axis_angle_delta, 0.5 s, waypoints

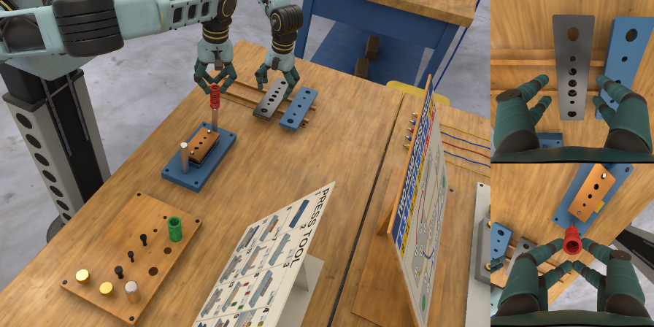R 407 97 180, 0 0 -100, -82 -57 0, 20, tips 19 -17 131, 19 18 131, -19 7 127, -19 -7 127. L 502 315 65, 0 0 -100, 100 1 0, 67, tips 19 41 131, 19 -41 131, -19 -41 131, -19 41 131. Camera 791 -629 803, -24 62 -74, 90 43 7

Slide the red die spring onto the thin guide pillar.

right position: 0.0 -0.1 -4.8; rotation: -0.03 1.00 0.00 0.6; gripper: 0.6; thumb: 0.0 0.8 -0.3; index: 0.0 -1.4 -0.5; middle: 0.0 -0.2 -0.1; ring: 0.0 0.2 -0.1
left position: 0.0 0.0 0.0; rotation: 1.00 -0.05 0.04 0.1; gripper: 6.7; thumb: 0.0 0.1 0.0; index: 0.0 0.0 0.0; middle: 0.0 0.0 0.0; ring: 0.0 0.0 0.0
